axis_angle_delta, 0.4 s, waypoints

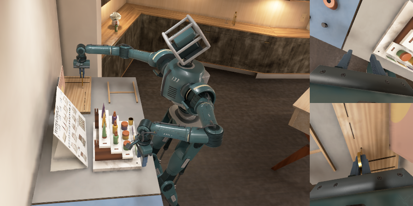R 501 -588 110, 1 0 -100, 97 -26 1, 6. L 419 342 149, 0 0 -100, 0 -100 0, 54. Base. Camera 860 1216 1188, -39 -72 -58, -91 41 10

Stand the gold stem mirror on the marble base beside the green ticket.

right position: -2.6 15.0 6.3; rotation: -0.09 -0.23 -0.97 18.6; gripper: 0.0
left position: 0.0 0.0 0.0
base: 0.0 0.0 0.0
